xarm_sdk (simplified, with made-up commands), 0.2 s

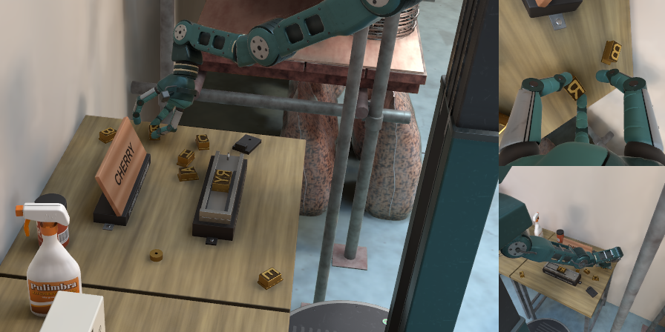R 583 -219 783, 53 14 -84, 63 -73 27, 43, tips 0 -27 153, 30 17 153, -24 14 153. Camera 227 1406 1791, 5 -83 -56, -99 -11 6
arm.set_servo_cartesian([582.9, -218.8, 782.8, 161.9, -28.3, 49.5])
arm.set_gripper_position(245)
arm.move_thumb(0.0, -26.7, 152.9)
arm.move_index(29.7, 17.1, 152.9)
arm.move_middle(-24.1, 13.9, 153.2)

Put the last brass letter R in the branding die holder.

arm.set_servo_cartesian([580.7, -217.6, 800.8, 160.7, -28.1, 49.1])
arm.set_gripper_position(159)
arm.move_thumb(0.0, -13.2, 148.0)
arm.move_index(29.6, 17.3, 152.8)
arm.move_middle(-6.2, 4.0, 145.3)
